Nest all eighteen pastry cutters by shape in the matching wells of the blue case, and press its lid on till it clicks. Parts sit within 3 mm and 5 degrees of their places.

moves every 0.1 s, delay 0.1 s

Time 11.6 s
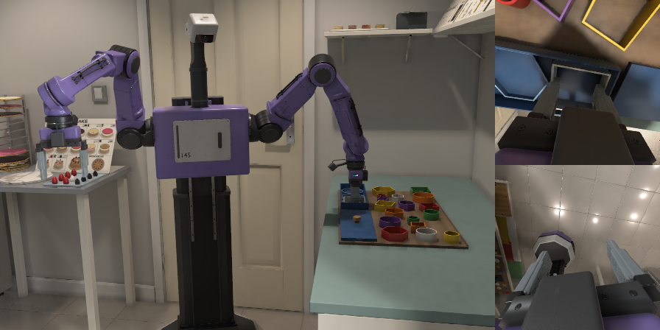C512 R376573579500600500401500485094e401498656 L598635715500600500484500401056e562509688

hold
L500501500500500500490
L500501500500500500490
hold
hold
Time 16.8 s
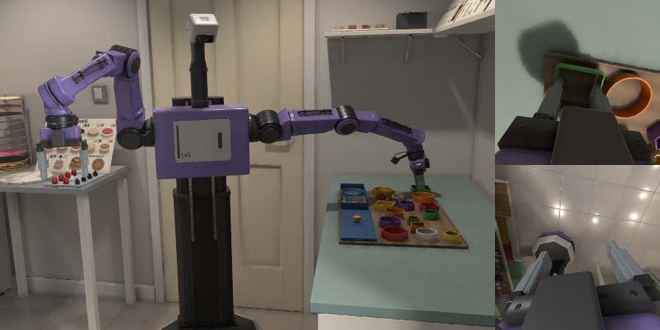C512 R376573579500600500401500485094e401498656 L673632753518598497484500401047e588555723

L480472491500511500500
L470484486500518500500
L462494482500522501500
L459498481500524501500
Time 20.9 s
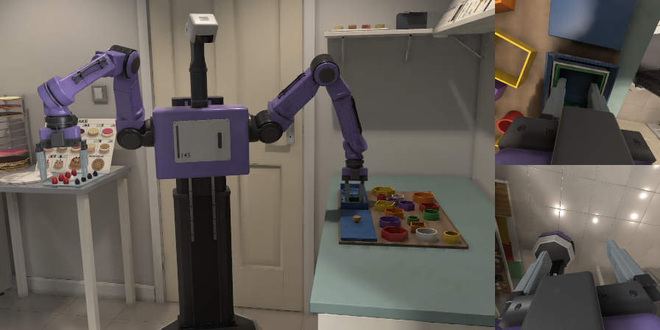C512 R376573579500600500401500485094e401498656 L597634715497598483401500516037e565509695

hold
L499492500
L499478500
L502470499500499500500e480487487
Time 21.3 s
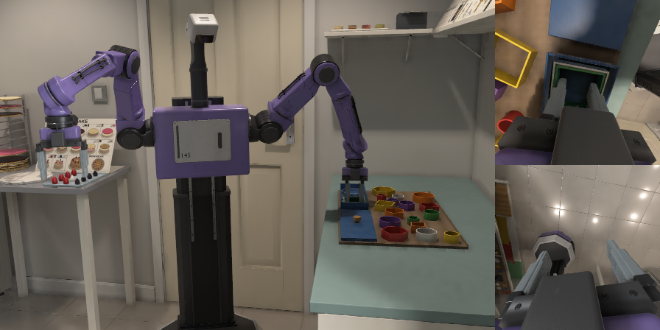C512 R376573579500600500401500485094e401498656 L597633715497598483401500515037e565509695

L506474498501497500503
L509485496501493501500
L513492494502487501500
L515495494502482501486
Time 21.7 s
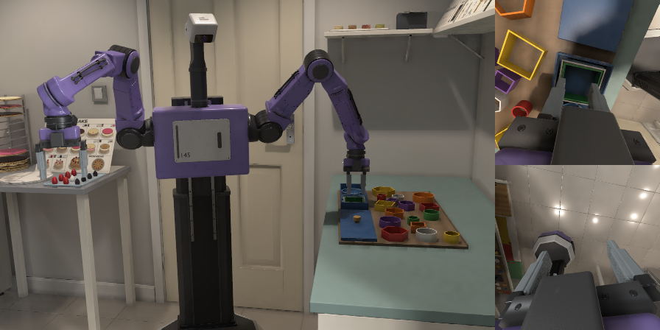C512 R376573579500600500401500485094e401498656 L599625714498599483401500511040e559506690

L516497493503479501500
L515499493503478501500
L516500493503478501500
L516500493503479501500
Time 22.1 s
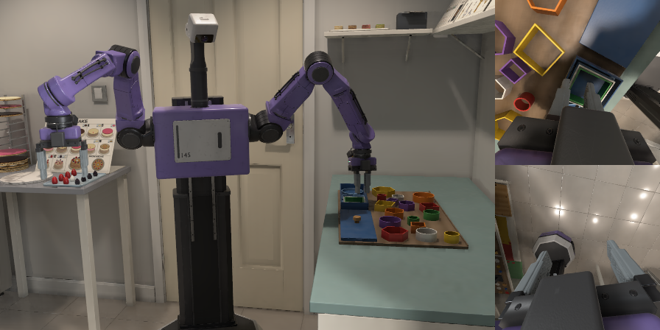C512 R376573579500600500401500485094e401498656 L605624712500599487401498485026e559507687

L516500493503479501500e501511486
L516500493503479502500e501511485
L515500493503479501500e502512486
L516499493503479501500e502511488
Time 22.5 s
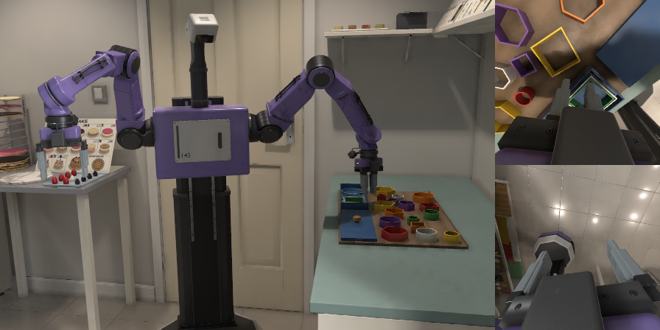C512 R376573579500600500401500485094e401498656 L610624710501600491408497460026e559511682

L515500493502479501500e502511488
L516500493502478501500
L516500493503478501500
L516500493503478501500
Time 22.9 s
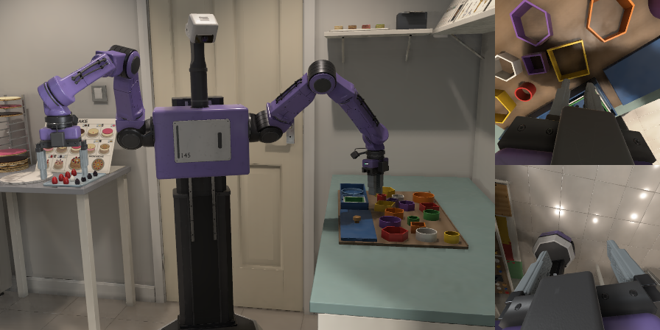C512 R376573579500600500401500485094e401498656 L616624707502600494422498438026e560514677

L515500493503479501500
L515502494503479501500
L514504494503479501500
L511505495502483501500
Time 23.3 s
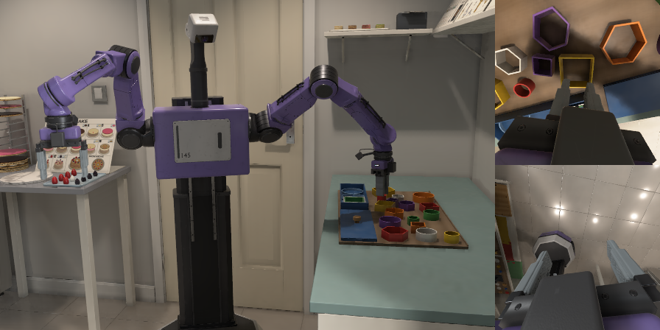C512 R376573579500600500401500485094e401498656 L622625705501600499441500419026e562519674

L507503497501490501500
hold
hold
hold
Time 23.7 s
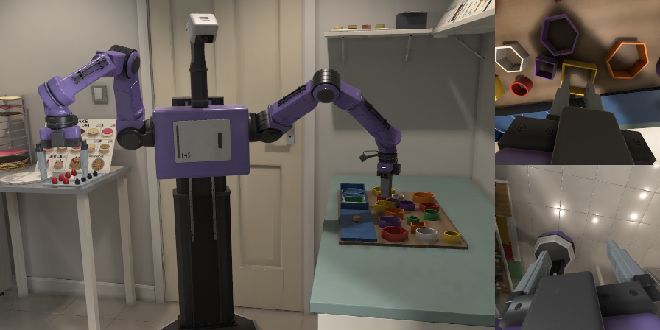C512 R376573579500600500401500485094e401498656 L624626704500600500451500413026e563522673

L499500500
L499505500
L499515500500499500500
L499522500500498500500e508512499
L499524500e509513499
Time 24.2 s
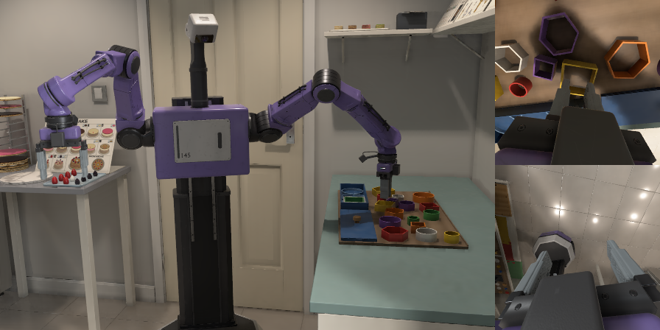C512 R376573579500600500401500485094e401498656 L624627704500600500451500413026e564522673

L500519500e507511499
L500513500
L500507500
hold
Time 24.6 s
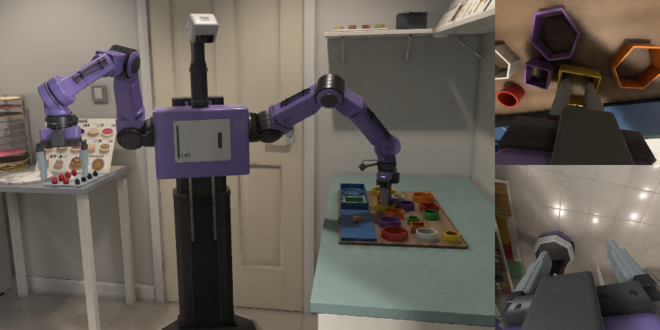C512 R376573579500600500401500485094e401498656 L624635704500600500452500412026e567526673

L500502500500500500517
hold
hold
hold
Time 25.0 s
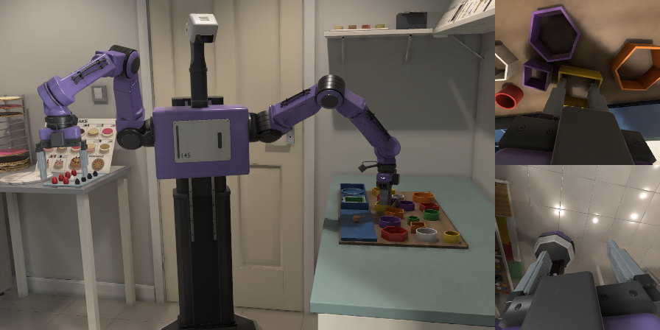C512 R376573579500600500401500485094e401498656 L624636704500600500453500412038e567527674

L500501500
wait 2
L500487500
L499473501
L496462502500498499500
L490462505500496500500e480480496
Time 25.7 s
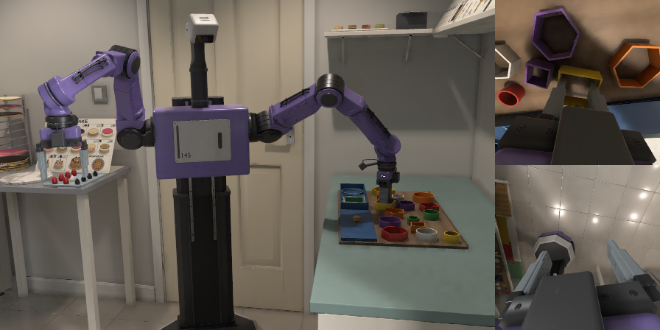C512 R376573579500600500401500485094e401498656 L624632704500600500452500412038e566525673

L480472509500492500500e480483495
L470483514500489501500e480485495
L460494519500486501500e481486496
L456500521500485500500
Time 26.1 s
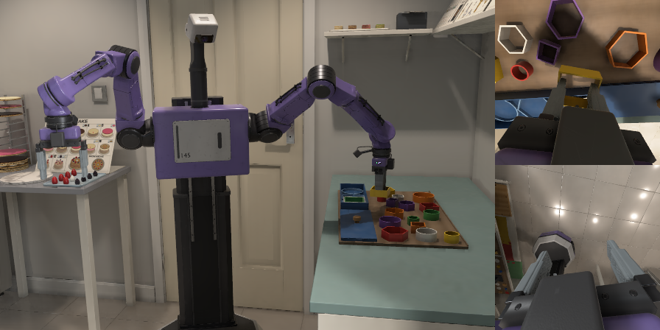C512 R376573579500600500401500485094e401498656 L618621707500600500460500409038e559518672

L456504521500485500500
L460508518500486500500
L470510513500489501500
L480512509500492501500
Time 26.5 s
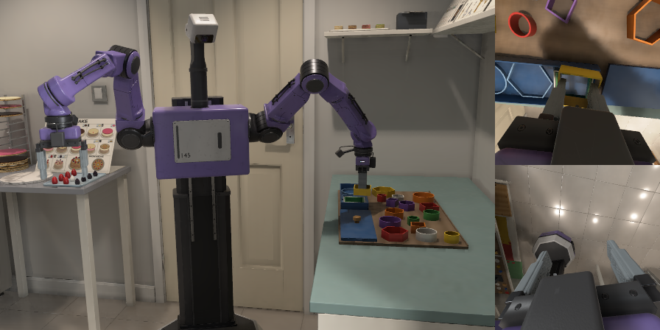C512 R376573579500600500401500485094e401498656 L602622713501600500477500403038e553513671

L490509505
hold
hold
hold
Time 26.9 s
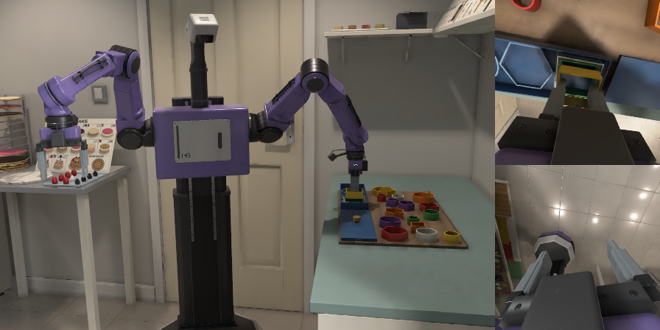C512 R376573579500600500401500485094e401498656 L597625715500600499484499401038e554513672

L500504500
L501508501501500501500e506507498
L501513501e509509499
L501516500e510509500
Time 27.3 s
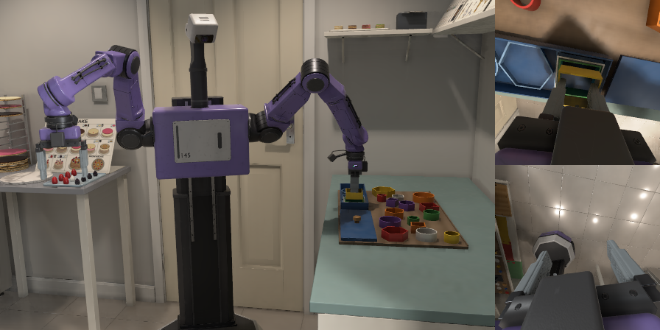C512 R376573579500600500401500485094e401498656 L597626715500600500484500401038e554514672

L500517500e512507503
L500517500e511507503
L499513500e509506503
L500510500e506504502
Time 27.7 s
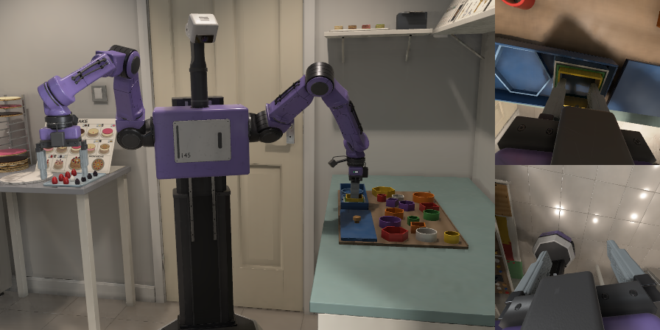C512 R376573579500600500401500485094e401498656 L597632716499600500484500401038e558516673

Le503502501
hold
hold
hold
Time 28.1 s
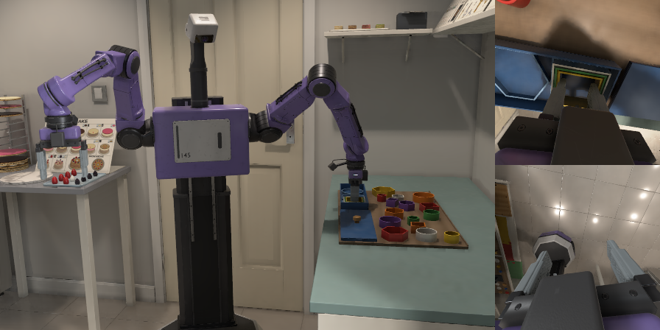C512 R376573579500600500401500485094e401498656 L597634716499600500484500401038e560518674

L500501500500500500490
L500501500500500500490
hold
hold
L499497501
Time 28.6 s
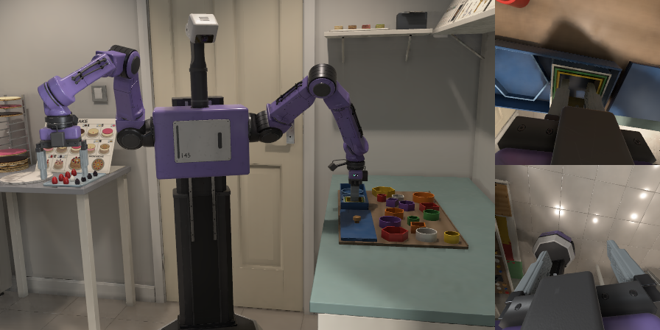C512 R376573579500600500401500485094e401498656 L597635715499600500484500401028e560518674

L499485500
L500473500500499500500
L504471498500498500503
L510478497500496500500
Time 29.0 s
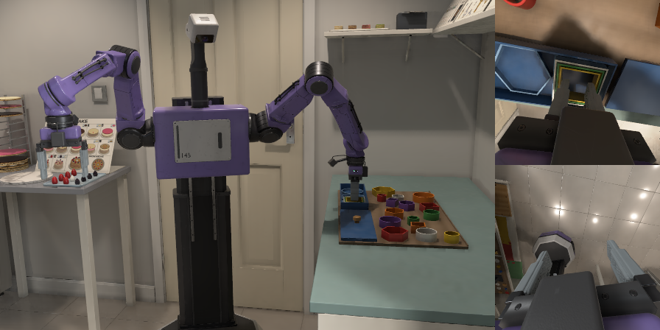C512 R376573579500600500401500485094e401498656 L597629716499600500484500401030e557516673

L524488492500495500500e501505495
L538493488500495500486e509511496
L549497483500496500500e516517498
L554499481500496500500e521518503
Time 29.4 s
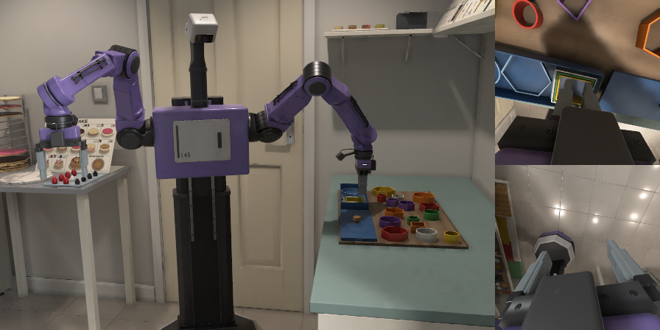C512 R376573579500600500401500485094e401498656 L606624713499600500490500401017e556516671

L557500480500496500500e523520505
L558500481500495499500e525522507
L558500481500495499500e525523508
L558500481500495499500e526524511
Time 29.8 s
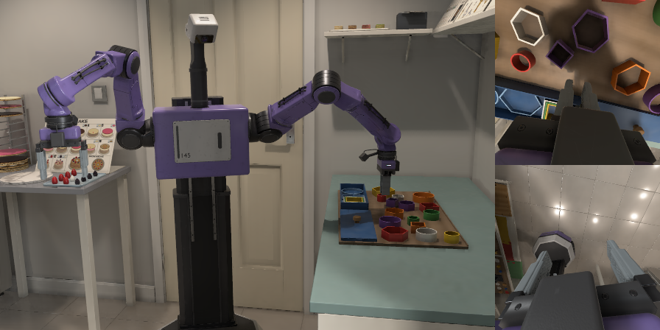C512 R376573579500600500401500485094e401499656 L626624707499600500495500400017e564523673

L557500480500495499500e527526514
L557500480499495499500e528529518
L555500481499496499500
L551501483499496499500
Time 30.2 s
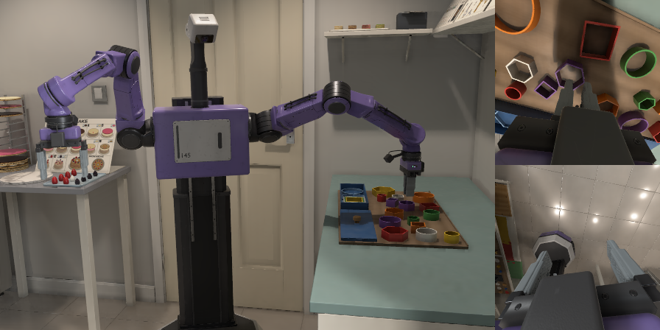C512 R376573579500600500401500485094e401498656 L647624700499600501501501400017e573532678

L541503486
L530505490500497499500
L517504494
hold
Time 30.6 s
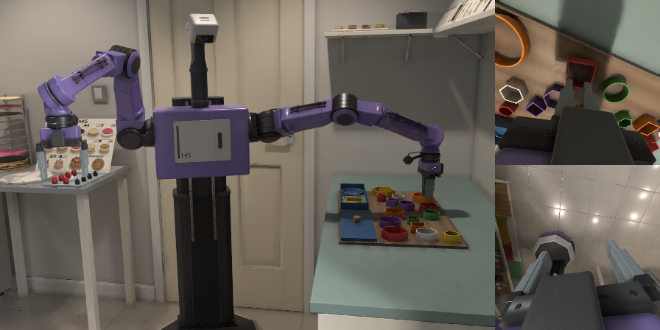C512 R376573579500600500401500485094e401499656 L660625696499600501505501400017e581543686

L502500499499500499500
hold
hold
L500510500
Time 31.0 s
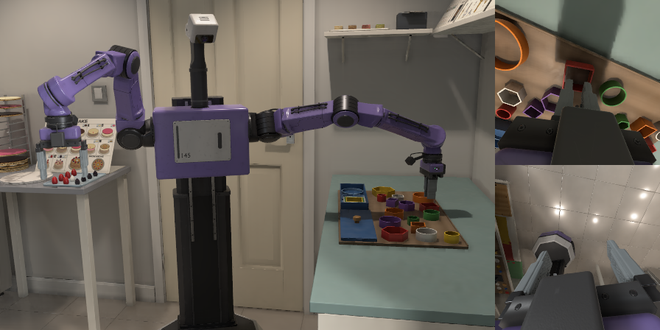C512 R376573579500600500401500485094e401499656 L662626696500600500505500400017e582545688

L500519500500501499500
L500525500
L501522501
L500516501
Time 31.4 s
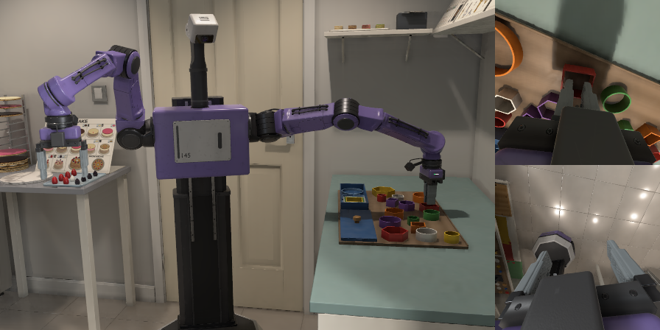C512 R376573579500600500401500485094e401499656 L662632696500600500504500400017e583547688

L500510501
L500505499
L500503500500500500517
hold
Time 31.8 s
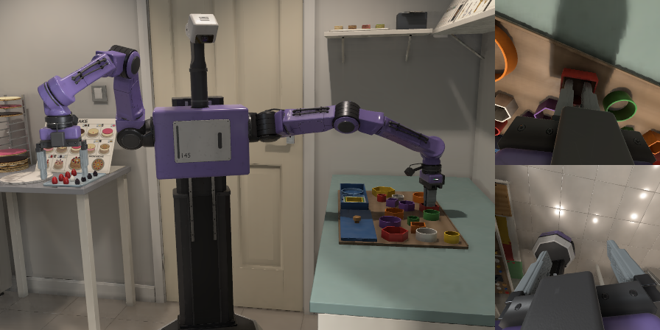C512 R376573579500600500401500485094e401499656 L662635696500600500504500400018e584550688

L500501500
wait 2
L500487501
L499473501
L496462501500502500500e491475492
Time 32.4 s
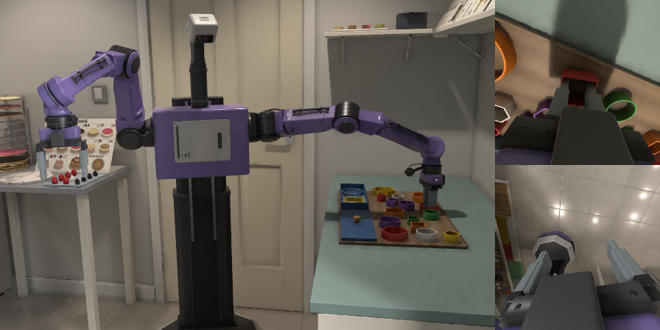C512 R376573579500600500401500485094e401499656 L662635696500600500504500400029e584550689

L489462503500504500500e488472488
L476471508500505500500e482468481
L463483512500504500500
L451493517500504500500
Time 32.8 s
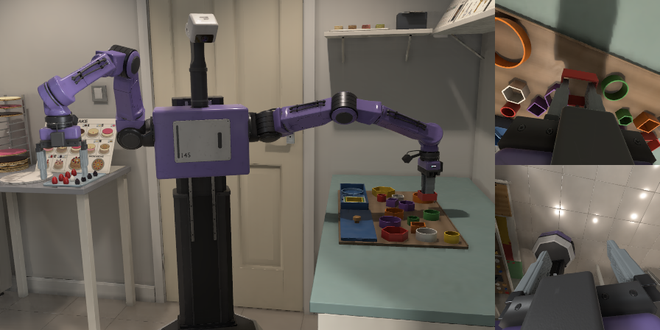C512 R376573579500600500401500485094e401498656 L658622697501600500501500400029e580540685

L444497519500504500500
L441499520500505501500e469470481
L441500520501505501500
L441501520501505501500
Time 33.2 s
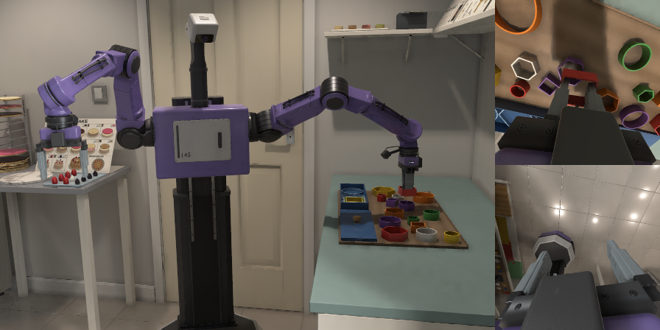C512 R376573579500600500401500485094e401498656 L640620702502600499496499400029e570527677

L441501520501504501500
L441501520500504501500e473478493
L441501520500504501500e475481494
L443503519500505501500e478484496
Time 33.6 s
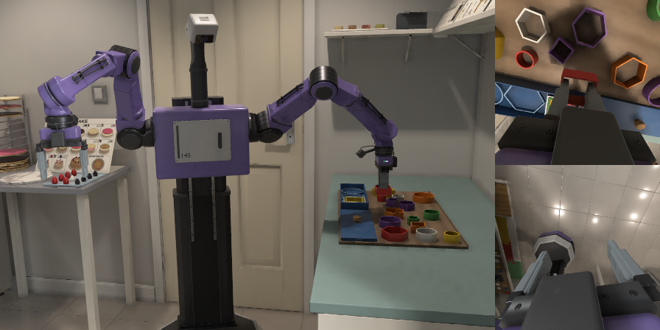C512 R376573579500600500401500485094e401498656 L620621709501600500490500400029e560518673

L448507518501505501500
L459511514
L472514510501502501500
L485510505500501501500
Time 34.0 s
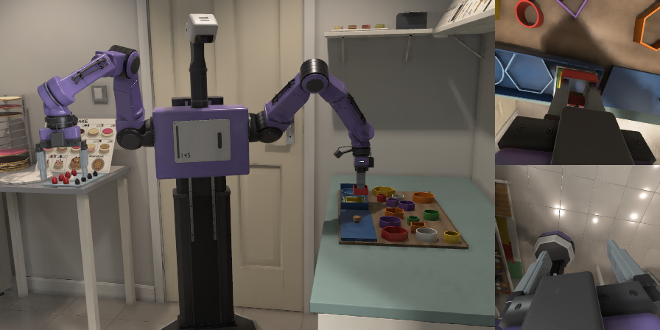C512 R376573579500600500401500485094e401498656 L601622714501600500485500401029e553513672

L494506502
hold
hold
hold
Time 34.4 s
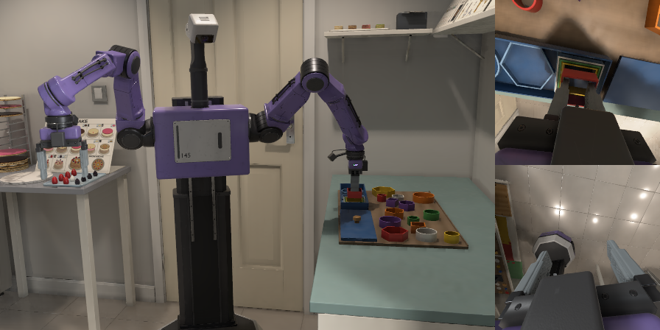C512 R376573579500600500401500485094e401498656 L597625715501600500484500401029e554513673

L500504501
L500508501500500501500
L499513501
L500516500
L499517500
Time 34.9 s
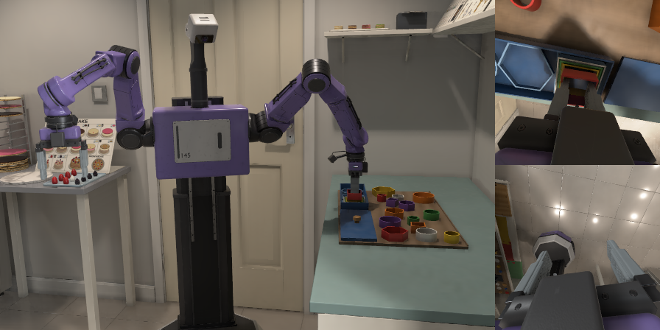C512 R376573579500600500401500485094e401498656 L597627716500600500484500401029e555514673

L500517500e511509500
L500513500
L500509500
L500505499
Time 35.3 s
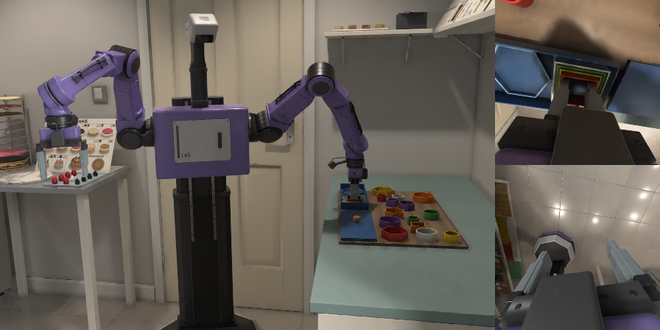C512 R376573579500600500401500485094e401498656 L597633716500600500484500401029e559517674

hold
hold
hold
hold
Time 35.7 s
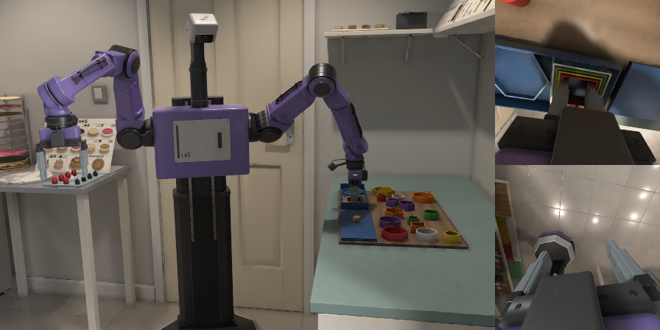C512 R376573579500600500401500485094e401498656 L597635716500600500484500401029e560517674

L500500500500500500490
L500500500500500500490
L500500500500500500503
hold
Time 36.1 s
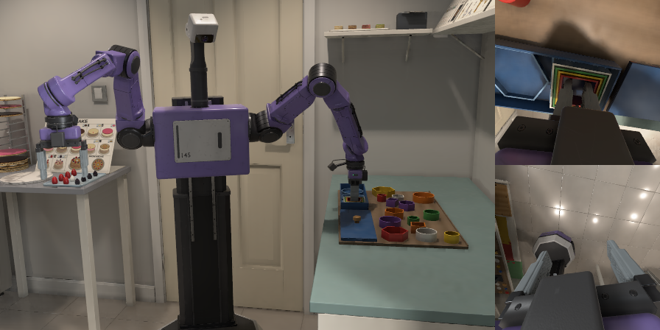C512 R376573579500600500401500485094e401498656 L597635716500600500484499401022e560517674

L500492500
L500478500
L501471498
L502474494500502500500
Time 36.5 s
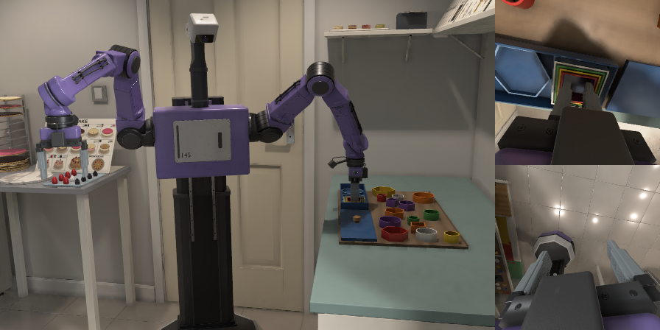C512 R376573579500600500401500485094e401498656 L597630715500600499484499401022e558516674

L507484484
L514491470500503500500e486503487
L521495456500502500487
L524498448500502500500
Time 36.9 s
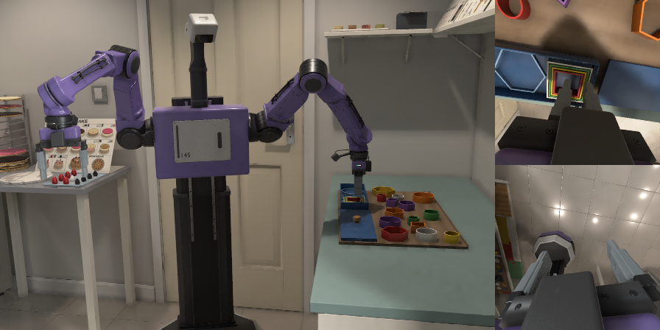C512 R376573579500600500401500485094e401498656 L601625709500600500482500402020e552513671

L526499444500502500500
L526500443e495514484
L527500442500502500500e497516484
L526500442e499517486
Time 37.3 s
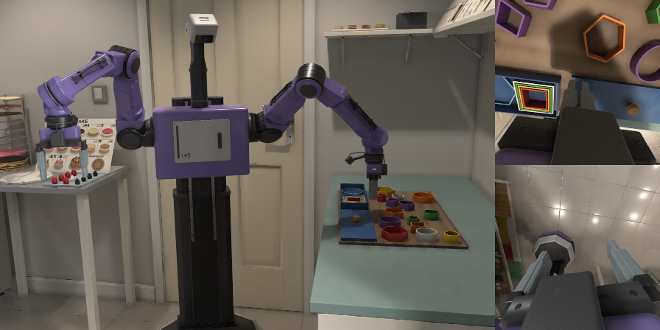C512 R376573579500600500401500485094e401499656 L610624690500600500480500402008e549517665

L527500442500502500500e503516490
L526499442499502500500e505518491
L527499442499502499500
L527500442499502499500
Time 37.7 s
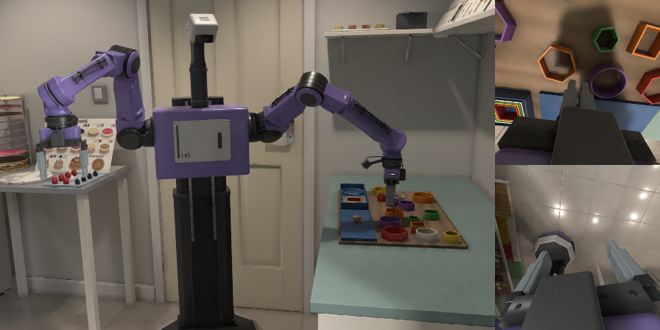C512 R376573579500600500401500485094e401498656 L620624669499600501477500403008e550523660

L527500444499502499500
L525500446
L522502453499502500500e515525498
L517504464
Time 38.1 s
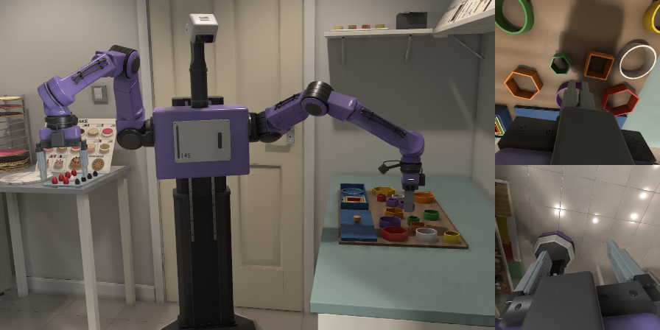C512 R376573579500600500401500485094e401498656 L630624650500600500475500403008e554531659

L512505477
L506504489
hold
L500500500
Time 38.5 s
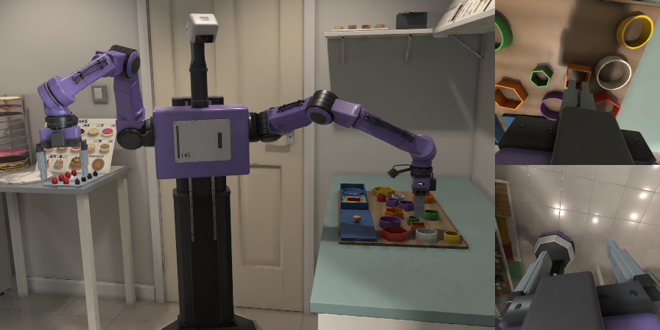C512 R376573579500600500401500485094e401498656 L634626642500600500474500403008e559538659

hold
hold
L500509500
L500519500
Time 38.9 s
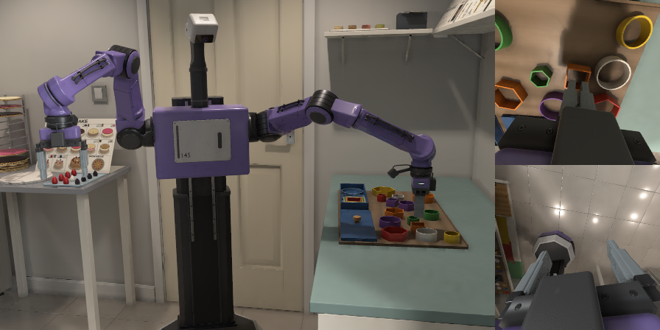C512 R376573579500600500401500485094e401498656 L634626642500600500474500403008e559538659

L500525501
L500522500
L500516500500501499500
L500510500
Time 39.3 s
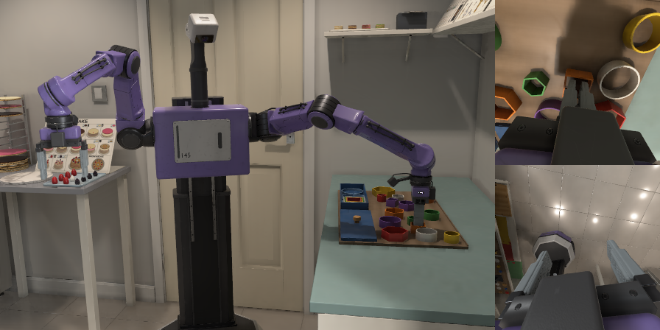C512 R376573579500600500401500485094e401498656 L634633642500600500474500403008e560542659

L500505500
L499502500500500500517
L500502500
hold
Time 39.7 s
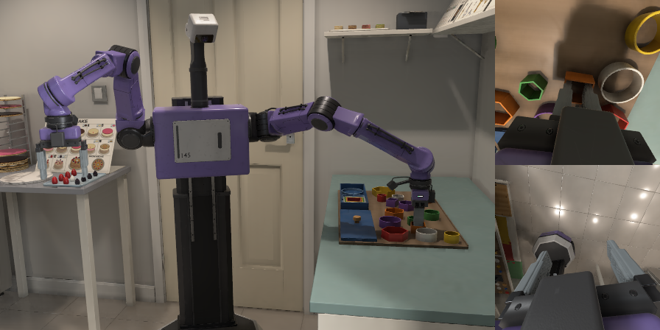C512 R376573579500600500401500485094e401498656 L634635642501600500473500404020e560543658

hold
L500488501
L500474501
L498462504500499500500e490477501
L495461510500498500500e488475501
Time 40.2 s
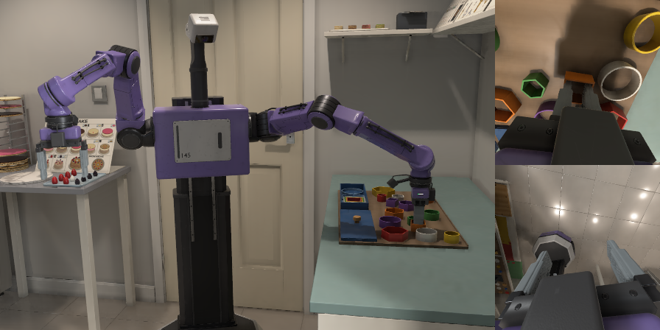C512 R376573579500600500401500485094e401498656 L634632642500600500474500404020e560541659

L488470524500497500500e484473500
L483481537
L478492550501498500500
L475497556501498500500
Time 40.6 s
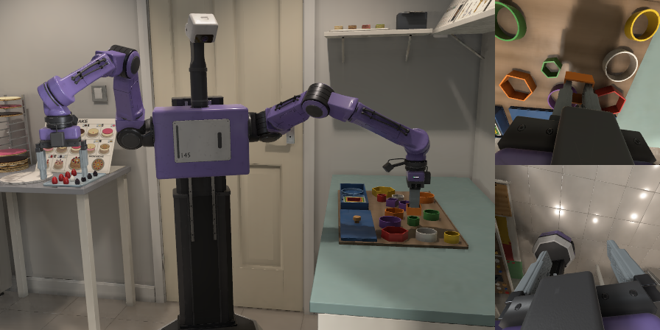C512 R376573579500600500401500485094e401498656 L630621649501600499476500403020e554531659

L473500558e485477505
L472500559500498501500e487480506
L472500559
L473500559500498500500
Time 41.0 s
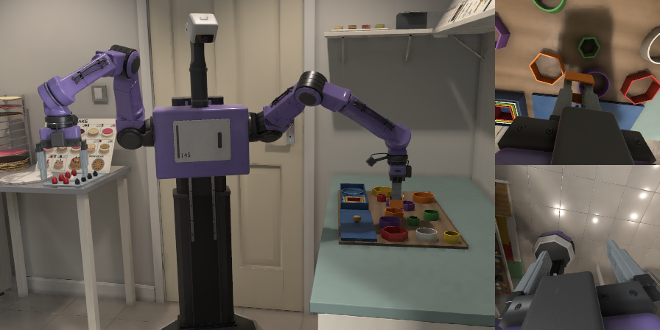C512 R376573579500600500401500485094e401498656 L622620666501600500478500402020e549522661

L473501559501498500500
L473501560501498500500e498486511
L472500559e501488511
L473500559501498501500e504489513
